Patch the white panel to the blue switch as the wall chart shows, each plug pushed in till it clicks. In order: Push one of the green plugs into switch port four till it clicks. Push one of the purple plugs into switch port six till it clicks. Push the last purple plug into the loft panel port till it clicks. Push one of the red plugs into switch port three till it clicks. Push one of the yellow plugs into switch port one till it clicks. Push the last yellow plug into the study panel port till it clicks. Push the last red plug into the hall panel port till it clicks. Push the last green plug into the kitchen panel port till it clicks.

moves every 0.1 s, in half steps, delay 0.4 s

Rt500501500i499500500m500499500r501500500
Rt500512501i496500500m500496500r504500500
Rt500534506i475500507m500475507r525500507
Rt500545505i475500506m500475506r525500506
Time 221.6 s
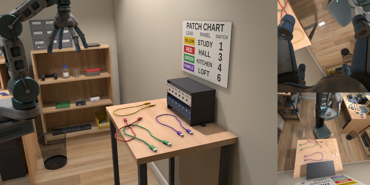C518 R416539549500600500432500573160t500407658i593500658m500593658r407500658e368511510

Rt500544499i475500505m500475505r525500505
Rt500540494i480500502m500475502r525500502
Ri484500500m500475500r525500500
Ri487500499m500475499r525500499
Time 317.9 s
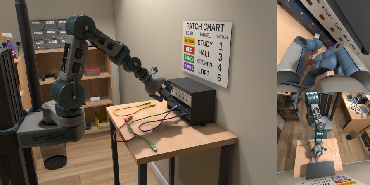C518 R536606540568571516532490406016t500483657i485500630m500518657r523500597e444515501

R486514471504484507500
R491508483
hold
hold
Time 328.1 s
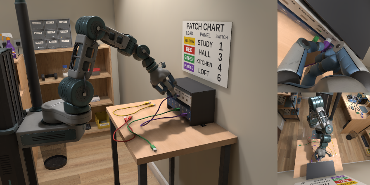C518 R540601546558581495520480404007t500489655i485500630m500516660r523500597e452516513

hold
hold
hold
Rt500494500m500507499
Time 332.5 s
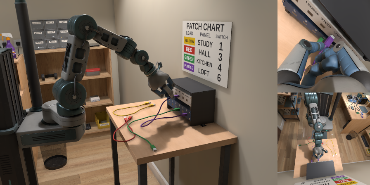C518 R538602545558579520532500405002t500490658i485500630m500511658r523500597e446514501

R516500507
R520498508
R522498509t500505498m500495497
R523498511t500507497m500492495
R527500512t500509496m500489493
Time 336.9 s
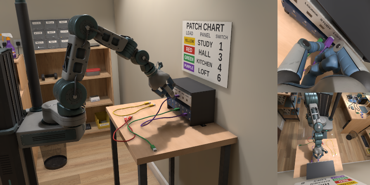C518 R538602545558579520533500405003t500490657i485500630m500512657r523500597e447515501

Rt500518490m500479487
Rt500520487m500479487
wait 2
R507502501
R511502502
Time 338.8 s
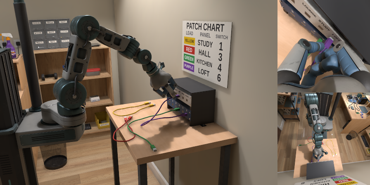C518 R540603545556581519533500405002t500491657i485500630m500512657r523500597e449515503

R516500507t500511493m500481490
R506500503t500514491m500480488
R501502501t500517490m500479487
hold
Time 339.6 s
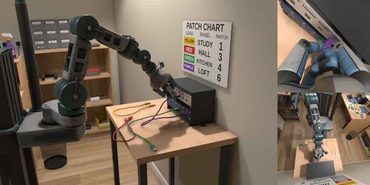C518 R540602545558579520532500405002t500490657i485500630m500511657r523500597e448515502

R500500500t500492500m500507500
Rt500502502m500500501
Rt500505502m500498501
Rt500505501
Rm500498500
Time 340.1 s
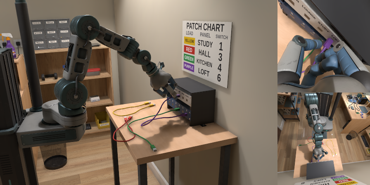C518 R540603546558579520533500405021t500479655i485500630m500519656r523500597e448515502

hold
Rm500499500
hold
hold
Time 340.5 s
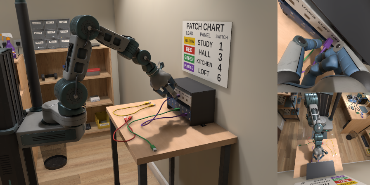C518 R540603545558579520533500405019t500481657i485500630m500519657r523500597e448515502

R487484496
R470468491499496501500
R446460488499484504500
R426466488497472509500
R409478489495458511500
R398492492491448513500
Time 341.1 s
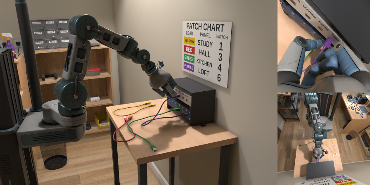C518 R538600545558579520533500406017t500482657i485500630m500518657r523500597e447514501

R395508495489444515500
R399522496489444515500
R404536495488446513500
R408544496489448512500
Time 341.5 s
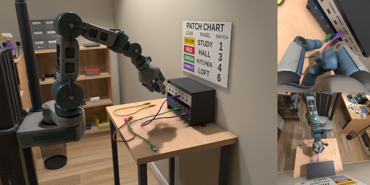C518 R522595543548583530553499415017t500482657i485500630m500518657r523500597e435512493

R411552499489452509500
R419558498488456507500
R436564501490464507500
R456568503493474504500
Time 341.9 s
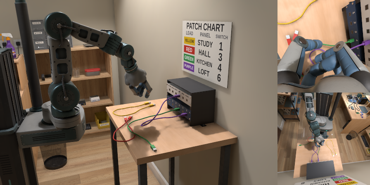C518 R501600542527589537581499442017t500482657i485500630m500518657r523500597e426511487

R479560505
R493546504499496501500
R500524503
hold
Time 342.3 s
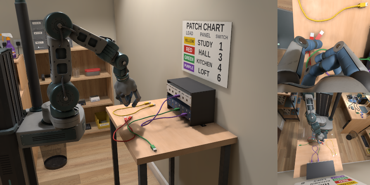C518 R485612543513592536595500468017t500482657i485500630m500518657r523500597e426511487

R500500500
hold
hold
R502508504511500497500e500506494
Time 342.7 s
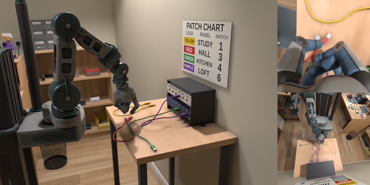C518 R483621543510593535596500471017t500482657i485500630m500518657r523500597e432512491

R503516508520500494500e505510491
R505520510527500492500e512514493
R505522513529500492500
R505524513529502492500
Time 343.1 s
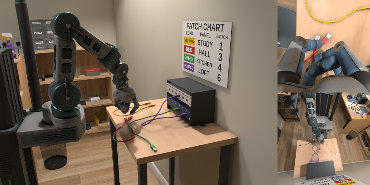C518 R484621544511592538596500471017t500482657i485500630m500518657r523500597e433512491

R505524510527502492500
R503524508520500494500
R503522506
R500514503
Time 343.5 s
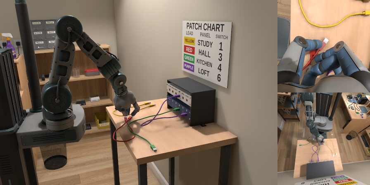C518 R484625547516584553596500471017t500482657i485500630m500518657r523500597e435515490

hold
Rt500498501
Rt500497502
Rt500497502
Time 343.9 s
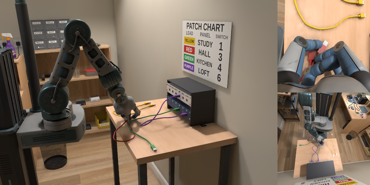C518 R485629548519577562596500471016t500483657i485500630m500518657r523500597e443518490

Rt500496503
Rt500497502
Rt500498501
Rt500499499
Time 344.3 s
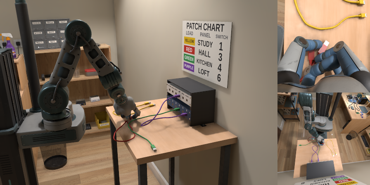C518 R485630548519577562596500471017t500482658i485500630m500518657r523500597e444519490

Rt500501498
Rt500510498m500494500
Rt500516497
Rt500514498m500494500
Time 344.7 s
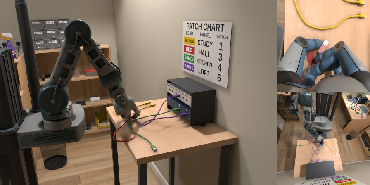C518 R485629548519577562596500471018t500481659i485500630m500518657r523500597e444519490

Rt500510498m500491499
Rt500507497m500488497
Rt500506496m500486496
Rt500505494m500482492
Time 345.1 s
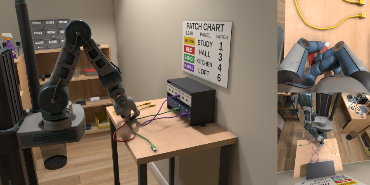C518 R485630548519577561596500471009t500489658i485500630m500517659r523500597e444519490

Rt500504492m500479489
Rt500505491m500480489
hold
hold
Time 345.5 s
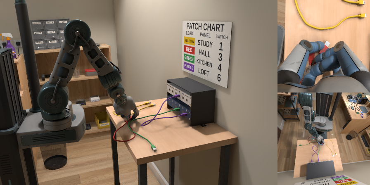C518 R485629548519577561596500471008t500489659i485500630m500516661r523500597e444519490

hold
hold
R500482503
R499464504500498500500e461490489
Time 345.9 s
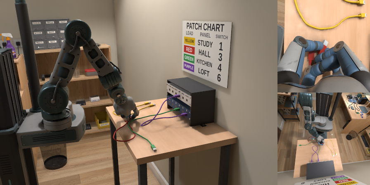C518 R485630548519577561596500471008t500486654i485500630m500512659r523500597e444519490

R487460505500488500500e460492484
R476470502500478500500e475498485
R470486502500470500500e495502490
R466498501501466501500e510506493
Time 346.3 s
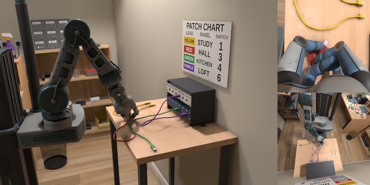C518 R485627549519577561596500471008t500486654i485500630m500512659r523500597e443518490

R465502500501464501500e515506495
R463502498500464500500
R463504501499466501500
R466508501499468501500
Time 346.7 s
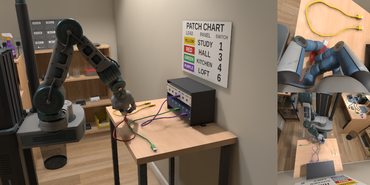C518 R480622549508577564599500487007t500486654i485500630m500512659r523500597e437517487

R477518501500478500500
R489526500500488500500
R494528500
R497524500500498500500
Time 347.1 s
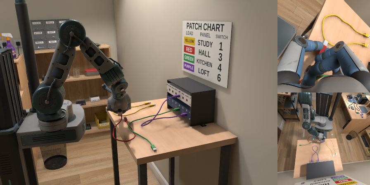C518 R472623549492577563599500512007t500486654i485500630m500512659r523500597e440519487

R500516500
R500506500
hold
hold
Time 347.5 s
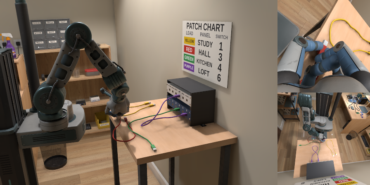C518 R469628549487577563598500521007t500486654i485500630m500512659r523500597e445521488

R500500500
R500502500
hold
hold
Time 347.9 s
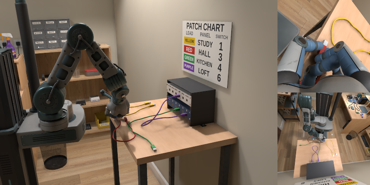C518 R469629549487577563598500521007t500486654i485500630m500512659r523500597e446522489

Rt500496505m500505500
Rt500492508m500509500
Rt500493508m500510500
Rt500495504m500510500
Rt500496501m500501500
Rt500497497m500496500
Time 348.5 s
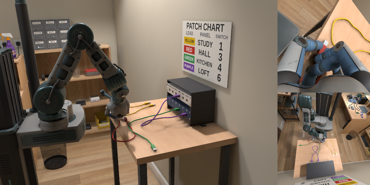C518 R469630549487577563598500521011t500483657i485500630m500513658r523500597e446522489

R499504501t500498494m500494500
Rt500499493
Rt500502496m500496500
Rt500503501m500496500
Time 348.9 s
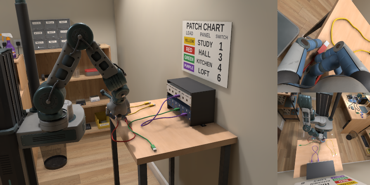C518 R469629549487577563598500521022t500481660i485500630m500522658r523500597e446522489

Rt500502504m500495501
hold
Rm500498500
R500496500m500501499
